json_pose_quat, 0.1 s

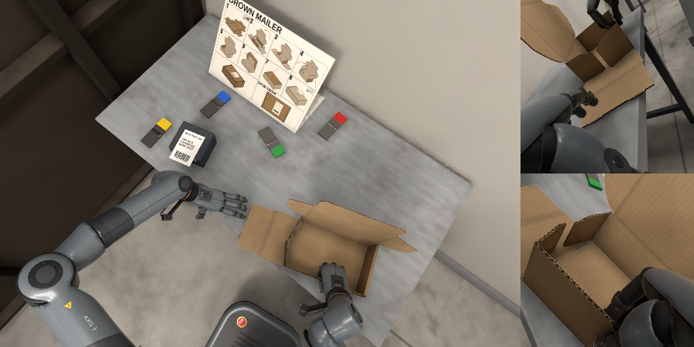R 446 -17 851, -11 -3 -99, 94 32 -11, 0, tips 17 40 123, 24 54 124, 6 52 124, -13 48 121. L 477 374 821, 5 -11 -99, -34 93 -12, 96, tips 52 13 116, 32 -134 104, 6 -135 108, -21 -133 103. Base. Camera 359 163 1827, 28 14 -95, 49 -87 1
{"right": {"position": [0.446, -0.017, 0.851], "rotation": [0.035, -0.583, -0.811, 0.044], "gripper": 0.000, "thumb": [0.017, 0.040, 0.123], "index": [0.024, 0.054, 0.124], "middle": [0.006, 0.052, 0.124], "ring": [-0.013, 0.048, 0.121]}, "left": {"position": [0.477, 0.374, 0.821], "rotation": [0.016, -0.175, 0.983, -0.058], "gripper": 0.096, "thumb": [0.052, 0.013, 0.116], "index": [0.032, -0.134, 0.104], "middle": [0.006, -0.135, 0.108], "ring": [-0.021, -0.133, 0.103]}, "base": [0.000, 0.000, 0.000]}

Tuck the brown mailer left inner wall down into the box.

{"right": {"position": [0.446, -0.018, 0.844], "rotation": [0.037, -0.584, -0.810, 0.048], "thumb": [0.023, 0.076, 0.102], "index": [0.022, 0.034, 0.114], "middle": [0.006, 0.041, 0.118], "ring": [-0.013, 0.044, 0.119]}, "left": {"position": [0.478, 0.373, 0.820], "rotation": [0.015, -0.175, 0.983, -0.058], "gripper": 0.045, "thumb": [0.072, -0.092, 0.080], "index": [0.033, -0.142, 0.097], "middle": [0.006, -0.152, 0.102], "ring": [-0.022, -0.143, 0.098]}}
